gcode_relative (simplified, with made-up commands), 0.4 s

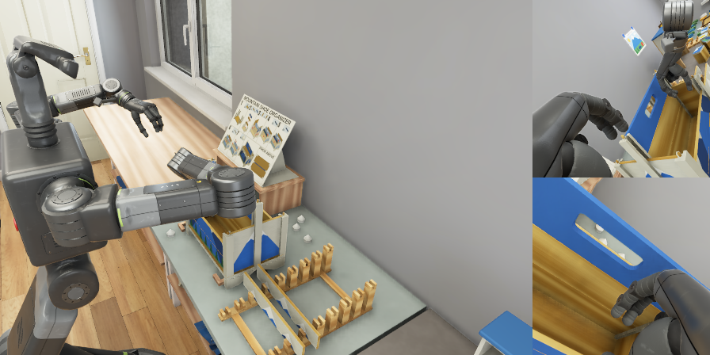R 420 -12 1030, 0 0 -100, 100 -4 0, 36, tips 15 21 124, 24 73 126, 6 72 125, -10 40 65, -21 39 59. L 335 355 1183, 25 -43 -87, -43 75 -50, 60, tips 15 -9 124, 24 -84 125, 6 -84 125, -10 -40 66, -21 -39 60. Base. Camera -2 -944 1719, 48 73 -49, 85 -53 4

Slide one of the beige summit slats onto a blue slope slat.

T1 G91 G1 X16.8 Y-71.5 Z56.5 A0.0 B0.0 C0.0 S36.1
T2 G91 G1 X0.3 Y0.1 Z-0.1 A0.0 B0.0 C0.0 S59.4
